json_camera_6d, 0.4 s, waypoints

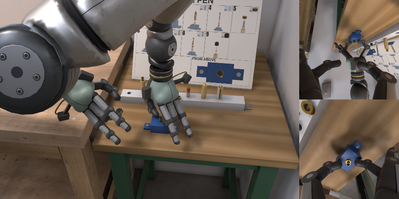R 33 63 828, 2 83 56, 58 44 -69, 27, tips 0 -25 129, 23 96 135, 0 20 131, -23 96 134. L -73 14 725, 82 31 49, -19 -66 73, 36, tips 0 28 129, 23 -103 129, 0 -26 130, -23 -103 129. Base. Camera 1405, -4 -79 -61
{"right": {"position": [0.033, 0.063, 0.828], "rotation": [0.815, -0.339, 0.469, 0.578, 0.443, -0.685], "gripper": 0.027, "thumb": [0.000, -0.025, 0.129], "index": [0.023, 0.096, 0.135], "middle": [0.000, 0.020, 0.131], "ring": [-0.023, 0.096, 0.134]}, "left": {"position": [-0.073, 0.014, 0.725], "rotation": [-0.544, 0.689, 0.479, -0.190, -0.657, 0.729], "gripper": 0.036, "thumb": [0.000, 0.028, 0.129], "index": [0.023, -0.103, 0.129], "middle": [0.000, -0.026, 0.130], "ring": [-0.023, -0.103, 0.129]}, "base": [0.000, 0.000, 0.000]}

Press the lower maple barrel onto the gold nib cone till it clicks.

{"right": {"position": [0.027, 0.028, 0.815], "rotation": [0.815, -0.343, 0.467, 0.579, 0.447, -0.682], "gripper": 0.026, "thumb": [0.000, -0.023, 0.129], "index": [0.023, 0.103, 0.129], "middle": [0.000, 0.020, 0.131], "ring": [-0.023, 0.102, 0.130]}, "left": {"position": [-0.073, 0.014, 0.725], "rotation": [-0.544, 0.689, 0.479, -0.190, -0.657, 0.730], "gripper": 0.036, "thumb": [0.000, 0.027, 0.129], "index": [0.023, -0.103, 0.129], "middle": [0.000, -0.026, 0.130], "ring": [-0.023, -0.103, 0.129]}, "base": [0.000, 0.000, 0.000]}
